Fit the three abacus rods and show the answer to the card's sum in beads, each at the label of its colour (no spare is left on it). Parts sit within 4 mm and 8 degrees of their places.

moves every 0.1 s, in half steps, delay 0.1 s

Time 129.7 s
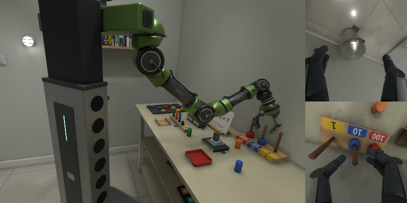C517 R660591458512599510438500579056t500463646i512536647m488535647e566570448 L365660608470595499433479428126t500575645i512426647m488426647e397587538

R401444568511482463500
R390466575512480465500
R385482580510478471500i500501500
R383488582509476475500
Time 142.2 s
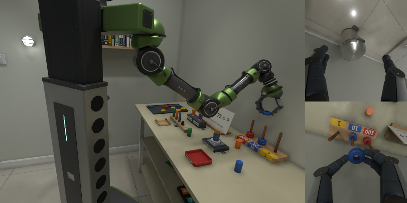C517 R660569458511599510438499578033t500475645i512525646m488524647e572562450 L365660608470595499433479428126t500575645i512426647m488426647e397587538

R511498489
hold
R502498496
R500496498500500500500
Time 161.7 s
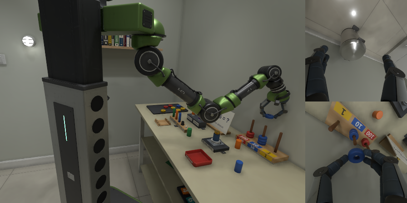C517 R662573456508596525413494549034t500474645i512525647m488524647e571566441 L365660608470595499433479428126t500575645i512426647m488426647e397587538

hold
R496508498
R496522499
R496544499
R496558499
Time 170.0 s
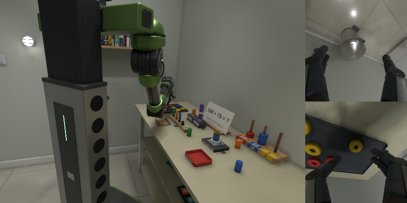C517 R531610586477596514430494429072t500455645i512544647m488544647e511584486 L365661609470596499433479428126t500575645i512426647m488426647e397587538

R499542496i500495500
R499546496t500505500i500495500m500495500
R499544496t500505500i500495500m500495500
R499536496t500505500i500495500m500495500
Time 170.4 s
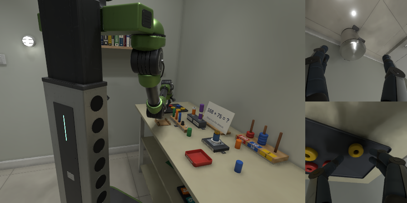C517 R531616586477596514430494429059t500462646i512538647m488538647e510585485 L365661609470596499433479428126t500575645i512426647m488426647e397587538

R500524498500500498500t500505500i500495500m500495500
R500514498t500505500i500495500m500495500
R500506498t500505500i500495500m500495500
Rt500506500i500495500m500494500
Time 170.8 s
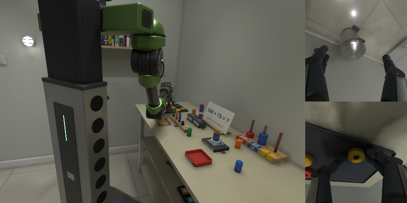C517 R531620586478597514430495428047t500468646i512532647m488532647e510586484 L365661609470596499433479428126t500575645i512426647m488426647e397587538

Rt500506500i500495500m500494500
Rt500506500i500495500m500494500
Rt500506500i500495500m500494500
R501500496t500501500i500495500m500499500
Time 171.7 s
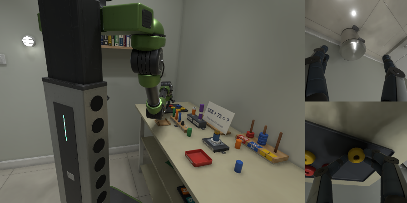C517 R531618586478597514430495428035t500474645i512526646m488526647e510586484 L365661609470596499433479428126t500575645i512426647m488426647e397587538

hold
hold
R514466484508502499500
R528436467515504496500
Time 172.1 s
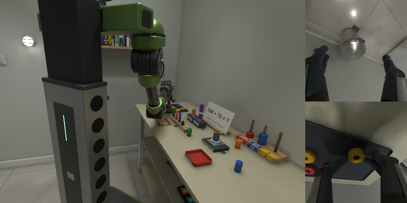C517 R531617585478597514430494429034t500474645i512525647m488526647e510586484 L365661609470596499433479428126t500575645i512426647m488426647e397587538

R547414446523510493500
R557410429527512491500
R569412418530516490500t500509498i500493498m500492498
R571414414528518489500t500510498i500492498m500491498
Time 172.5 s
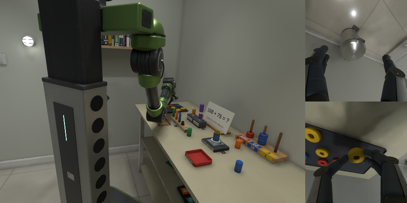C517 R537606579482595525427505432034t500474645i512525647m488526647e511590478 L365661609470596499433479428126t500575645i512426647m488426647e397587538

R574418413525520491500t500511497m500490498
R576418413523520491500
R576418413521520491500
R576418413522522489500
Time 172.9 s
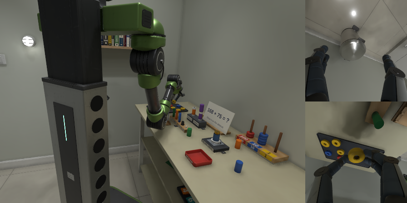C517 R550592565491591541421519442034t500475645i512525647m488525647e512595467 L365661609470596499433479428126t500575645i512426647m488426647e397587538

R576420413520522488500
R576422411517524490500
R578428409515524490500
R581438405513526492500
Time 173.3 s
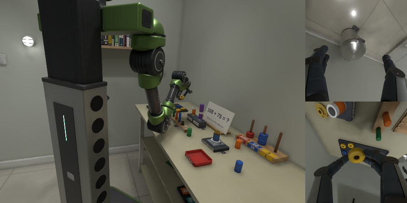C517 R562578551502585552416530455034t500475645i512525647m488526647e515597461 L365661609470596499433479428126t500575645i512426647m488426647e397587538

R585452404509528493500t500509498i500493498m500491498
R589464400507528495500t500508498i500494498m500492498
R591478399502530496500t500507498m500493498
R592488397500530498500t500508498m500492498
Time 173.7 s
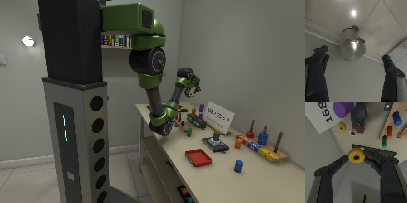C517 R578569534515581556411536472034t500474645i512525646m488526647e519597456 L365661609470596499433479428126t500575645i512426647m488426647e397587538

R592494397498530500500i500494499m500493498
R594496397498532502500
R594498397498532502500
R594498397498532504500
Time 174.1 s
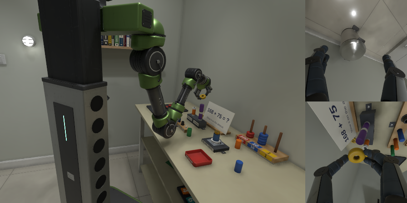C517 R594568517525582552408536488034t500474645i512525646m488526647e524597452 L365661609470596499433479428126t500575645i512426647m488426647e397587538

R594500397498530504500
R594498397495530505500
R594500397495530505500
R594498397495530505500
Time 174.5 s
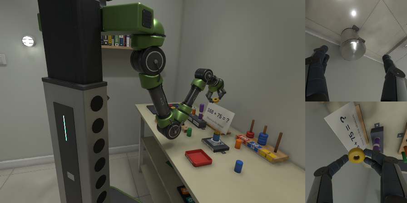C517 R610568500531583546406533503034t500474645i512525646m488526647e531595449 L365661609470596499433479428126t500575645i512426647m488426647e397587539

R594500397495528507500
R594500395495528509500
R594502397495526511500
R594506397496526514500
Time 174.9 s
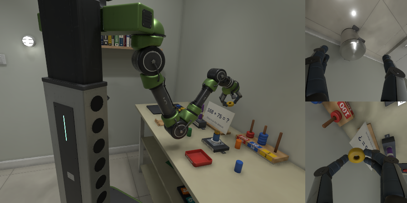C517 R624568485534585540406530516034t500474645i512525646m488526647e538592447 L365661609470596499433479428126t500575645i512426647m488426647e397587539

R594508397496526516500
R594508397496526518500
R594508397495524520500t500509498i500493498m500491498
R594508397495522522500t500510497i500492498
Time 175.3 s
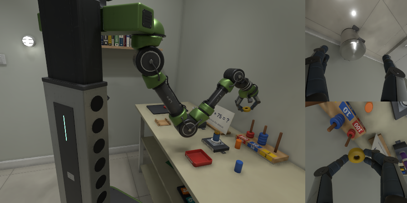C517 R642570466530590532407520531034t500474645i512525646m488526647e552585441 L365660608470596499433479428126t500575645i512426647m488426647e397587539

R594508397495522524500t500511497m500490498
R593508399497520526500
R587506404496518528500
R577506415496516528500
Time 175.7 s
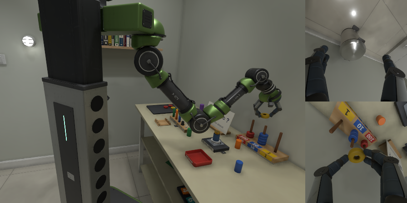C517 R657572449520594527409507541034t500475645i512525646m488525647e565573435 L365660608470596499433479428126t500575645i512426647m488426647e397587539

R559502435497512522500
R540502455498508516500
R522500473499506510500
R512498483499504506500t500507498i500494498m500493498
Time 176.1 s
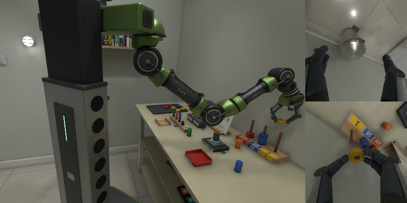C517 R667573439509596525412496547034t500475645i512525646m488525647e573563432 L365660608470595499434479428126t500575645i512426647m488426647e397587539

R505498489
hold
R501498496i500495499
hold
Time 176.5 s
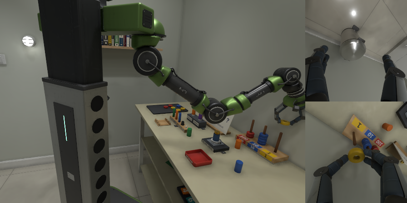C517 R668573437508597525413494548034t500474645i512525646m488525647e574562431 L365660608470595499433479428126t500575645i512426647m488426647e397587539

hold
hold
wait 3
R494498501
hold
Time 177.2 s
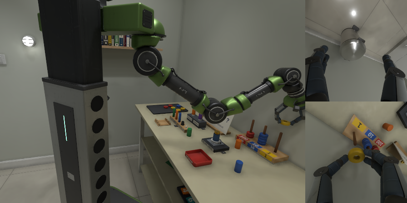C517 R669573437508597525413495548034t500474645i512525646m488525647e574562431 L365660608470595499433479428126t500575645i512426647m488426647e397587538

hold
hold
hold
R498508498
R498522498
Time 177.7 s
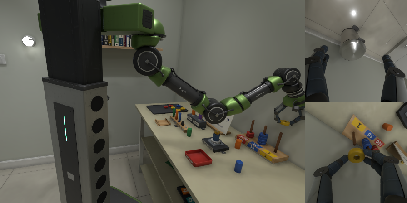C517 R668573437508597525413495548034t500474645i512525646m488525647e574562431 L365660608470595499433479428126t500575645i512426647m488426647e397587538

R498544498
R496556499
R496560499
R496558499
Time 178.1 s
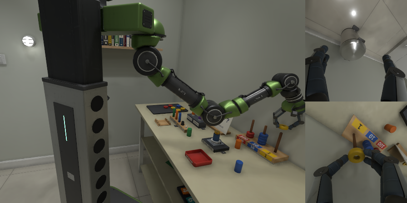C517 R668580437508597525413495548034t500474645i512525646m488525647e572565431 L365660608470595499433479428126t500575645i512426647m488426647e397587538

R498560500
R496572499
R498588500
R498602500
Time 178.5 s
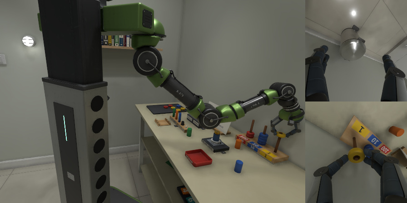C517 R668593437508597525413495548034t500474645i512525646m488525647e568570431 L365660608470595499433479428126t500575645i512426647m488426647e397587538

R498602500
R496594499
R496570498
R496550498500500500500
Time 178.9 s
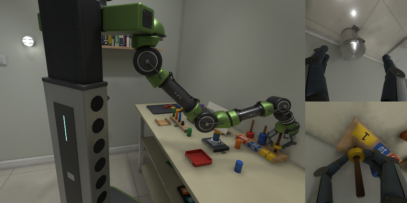C517 R668608437507597525413494548034t500474645i512525646m488525647e565574431 L365660608470595499433479428126t500575645i512426647m488426647e397587538

R498526498
hold
hold
hold
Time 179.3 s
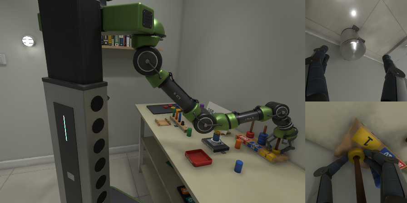C517 R668613437507597525413494548034t500474645i512525646m488525647e564575431 L365660608470595499433479428126t500575645i512426647m488426647e397587538

hold
Rt500504499i500497499m500496499
R498494500t500501500i500499500m500499500
R496482498t500498500i500502500m500502500
R493464493t500497500i500503500m500503500
R484438482t500496500i500504500m500504500
R475412475t500492500i500508500m500508500
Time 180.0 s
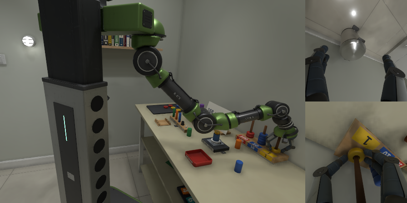C517 R668610437508597525413494548039t500471645i512527646m488527647e564575431 L365660608470595499433479428126t500575645i512426647m488426647e397587539

R469390478t500485500i500516500m500515500
R465374488500496500500t500486500m500514500
R465366506500494500500
R465364522500490502500
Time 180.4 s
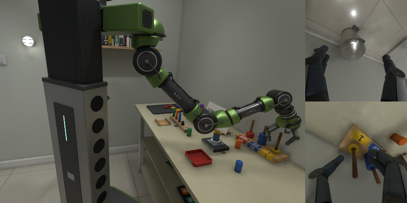C517 R663592434508597525412495548067t500457646i512541646m488541647e565573430 L365660608470595499433479428126t500575645i512426647m488426647e397587538

R467366536502488502500
R466370548502484502500
R458382563502482500500
R450398576500480500500
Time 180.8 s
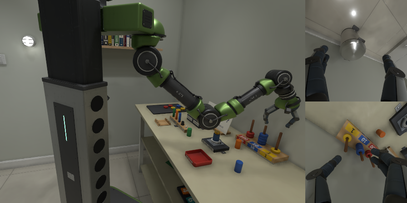C517 R658573439506596526410494543071t500455645i512543646m488543647e569569431 L365660608470595499434479428126t500575645i512426647m488426647e397587539

R440424593500480500500
R432450606500478502500
R427476616500478502500
R425494617500478500500
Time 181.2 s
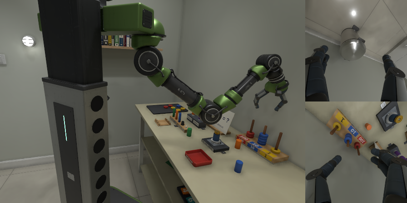C517 R649559453503597526405495532071t500455645i512543646m488543647e571566438 L365660608470595499433479428126t500575645i512426647m488426647e397587539

R424502619502478500500
R424504619502478500500
R424504619502478502500
R425506617500478502500
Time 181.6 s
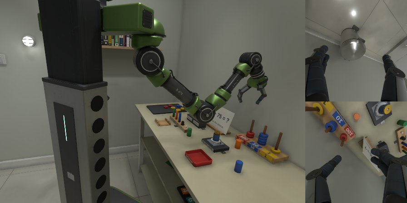C517 R637559473500597526402495520071t500455645i512543646m488543647e566570448 L365660608470595499433479428126t500575645i512426647m488426647e397587538

R425506617500478500500
R424506619500478500500
R424506619502478500500
R424506619502478500500
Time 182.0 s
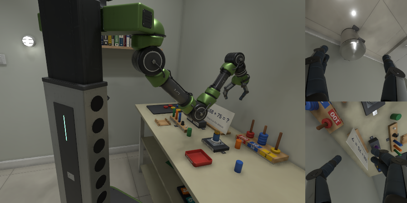C517 R623560496496597525400494506071t500455645i512543646m488543647e559573461 L365660609470595499433479428126t500575645i512426647m488426647e397587538

R425506617502478500500
R425506617500478500500
R425506617500478500500
R424506619500478502500
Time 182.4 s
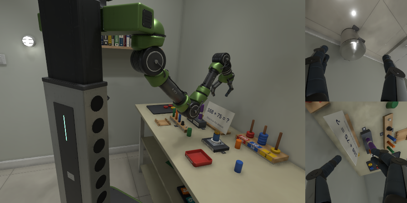C517 R613561513493597525400495495071t500455645i512543646m488543647e554574469 L365661609470595499433479428126t500575645i512426647m488426647e397587538

R424506619502480502500
R424504619502478500500
R425506617502478500500
R427504618502478500500
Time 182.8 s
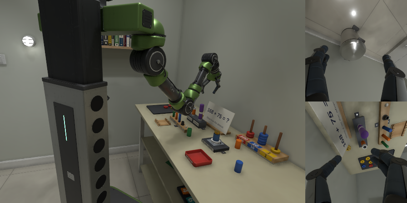C517 R600562533490597524402494483071t500455645i512543646m488543647e547573478 L365661609470595499433479428126t500575645i512426647m488426647e397587538

R427506618500480500500
R427504618502480500500
R425506617502478500500
R425504617502478500500
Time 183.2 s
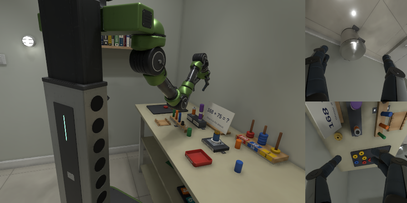C517 R587564556486597522405494469071t500455645i512543646m488543647e540569490 L365661609470596499433479428126t500575645i512426647m488426647e397587538

R425506617502478500500
R427508618502478500500
R427514618502478500500
R429524614502478500500
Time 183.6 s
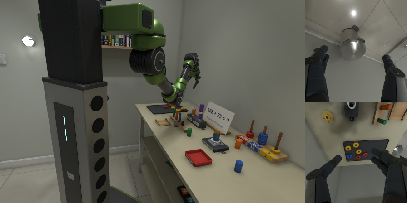C517 R574565576483596521410494457071t500455645i512543646m488543647e534563499 L365661609470596499433479428126t500575645i512426647m488426647e397587538

R432546606502480500500
R440570595502480500500
R450594578502482498500
R460612563502482498500
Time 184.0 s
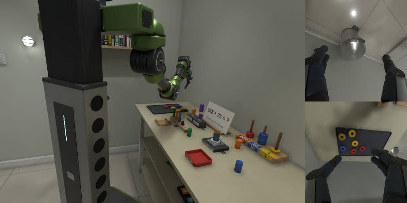C517 R564571592481596519415493448071t500455645i512543646m488543647e529559504 L365661609470596499433479428126t500575645i512426647m488426647e397587538

R467624552502486500500
R472622543502488500500
R480588528
R491548511
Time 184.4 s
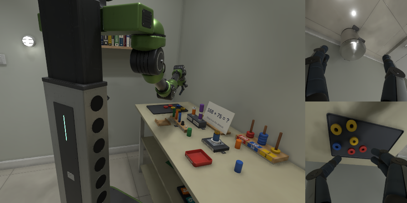C517 R558590603480596517420494440071t500455645i512543646m488543647e525560505 L365661609470596499433479428126t500575645i512426647m488426647e397587538

hold
hold
hold
hold
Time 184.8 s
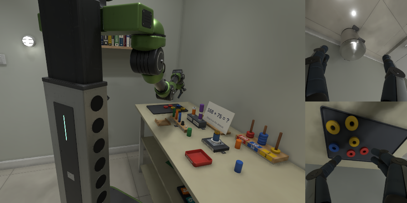C517 R556597604480596517421494439071t500455645i512543646m488543647e524561505 L365661609470596499433479428126t500575645i512426647m488426647e397587538

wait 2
R504498497
hold
R504498497
hold
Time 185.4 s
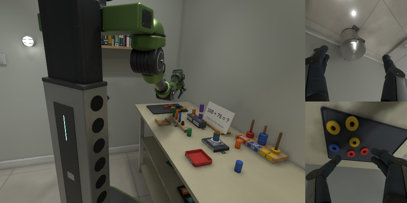C517 R557597604480596517421494439071t500455645i512543646m488543647e524561505 L365661609470596499433479428126t500575645i512426647m488426647e397587538

hold
R495532505
R490562515500498500500
R488570517
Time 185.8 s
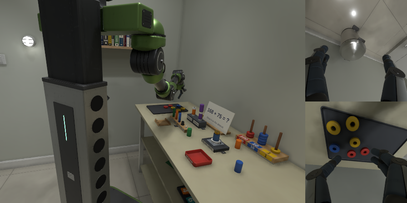C517 R557599605480596517421494439071t500455645i512543646m488543647e524561505 L365661609470596499433479428126t500575645i512426647m488426647e397587538

R491554511
R495534505
R498520502
R498510500
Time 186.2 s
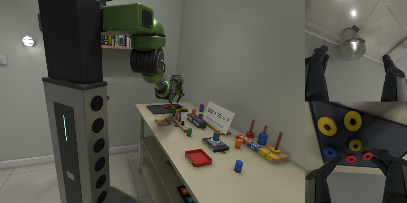C517 R555608607479596517422494438071t500455645i512543646m488543647e523561505 L365661609470596499433479428126t500575645i512426647m488426647e397587538

R500504498
hold
R501502496
hold
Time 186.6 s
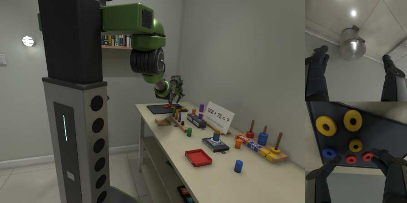C517 R555609608479596517421494438071t500455645i512543646m488543647e523560506 L365661609470596499433479428126t500575645i512426647m488426647e397587538

hold
hold
R501512496t500504500i500496500m500496500
R501526494t500505500i500495500m500495500
R501540494t500505500i500495500
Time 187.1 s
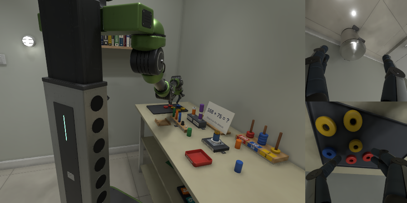C517 R555610608480596517421494438071t500456645i512543646m488543647e523561505 L365661609470596499433479428126t500575645i512426647m488426647e397587538

R501546494t500505500i500495500m500495500
R499544494t500505500i500495500m500495500
R499536496t500505500i500495500m500495500
R499524496t500505500i500495500m500495500
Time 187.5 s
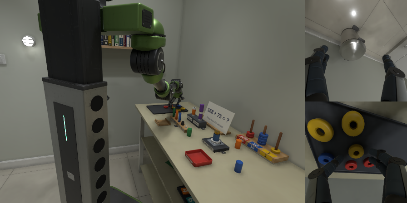C517 R555618607479596517421494438057t500463645i512536646m488536647e523561505 L365661609470596499433479428126t500575645i512426647m488426647e397587538

R501512496t500505500i500495500m500495500
R501504496t500505500i500495500m500495500
Rt500505500i500495500m500494500
Rt500505500i500495500m500494500
